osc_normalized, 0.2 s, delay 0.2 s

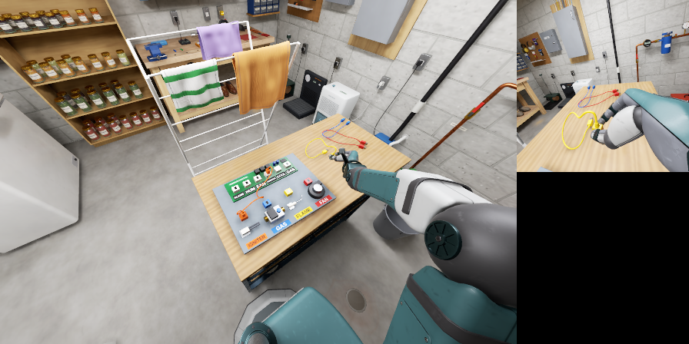R 529 500 141, 4 80 -60, 100 -6 -2, 2, tips 16 35 124, 16 59 125, 7 45 63. Base. Head 58 52. Camera -21 237 684, 33 52 -79, 85 -53 0

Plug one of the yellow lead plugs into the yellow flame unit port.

[0.000, 0.000, 0.000, 0.000, 0.000, 0.000, 1.00, 0.000, 0.000, 0.000, 0.000, 0.000, 0.000, 0.000, 0.000, 0.000, -0.323, 0.000, 0.000, 0.000, 0.000]
